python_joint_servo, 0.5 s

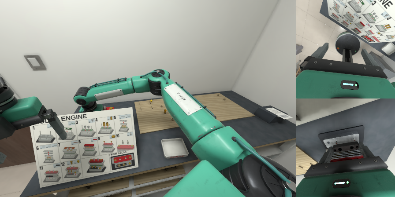R joints 100 12 -106 78 91 -78 -89, 685 -17 97, 18 -8 -98, 43 90 1, 85. L joints 117 39 -83 120 -59 99 -95, 411 124 317, 0 0 -100, 0 -100 0, 110. Torso joints 546. Base. Head -32 33. Camera 131 -46 557, 71 -45 -55, -53 -85 0
right.servo_j([1.749, 0.215, -1.848, 1.361, 1.585, -1.368, -1.553])
right.gripper.move(0.085)
left.servo_j([2.045, 0.673, -1.446, 2.091, -1.037, 1.736, -1.654])
left.gripper.move(0.110)
torso.move(0.546)
base.move(0.000, 0.000, 0.000)
head.move(-0.560, 0.576)

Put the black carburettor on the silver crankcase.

right.servo_j([1.731, 0.214, -1.856, 1.360, 1.569, -1.352, -1.546])
right.gripper.move(0.075)
